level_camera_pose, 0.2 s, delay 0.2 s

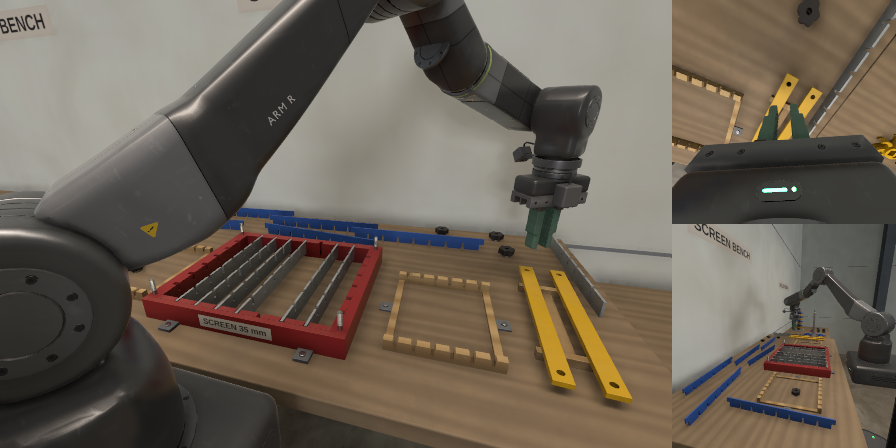R 366 248 537, 0 100 0, 98 1 21, 17. Base. Camera 345, -1 36 93, 100 2 0
R591562384500600500598501521017 B500500500

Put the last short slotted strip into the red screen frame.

R613568382500600500597500474017
